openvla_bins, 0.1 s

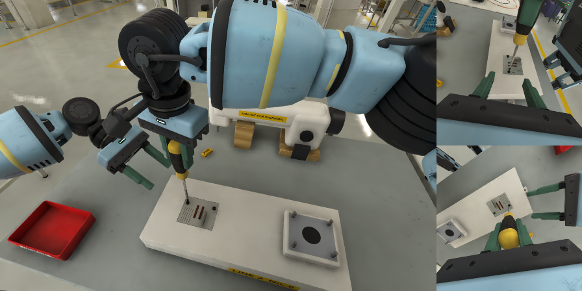R -75 25 398, 0 71 70, -88 -34 34, 29. L -144 67 487, 77 63 12, -42 63 -65, 60. Base. Head 6 45. Camera 527, 0 -71 -70

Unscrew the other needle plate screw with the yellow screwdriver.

128 128 128 127 160 159 1 128 128 128 128 128 128 139 128 128 128 128 128
